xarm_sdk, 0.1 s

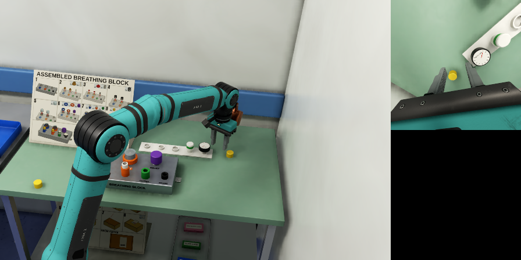R 537 -609 882, -1 1 -100, 71 70 0, 44. Base. Camera -713 -251 1845, 80 -17 -57, -16 -98 5
arm.set_servo_cartesian([536.6, -609.0, 882.1, -180.0, -0.4, 134.7])
arm.set_gripper_position(343)
base.move(0.0, 0.0, 0.0)

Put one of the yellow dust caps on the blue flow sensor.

arm.set_servo_cartesian([556.5, -659.1, 857.0, -179.8, -0.2, 134.8])
base.move(0.0, -0.1, 0.0)
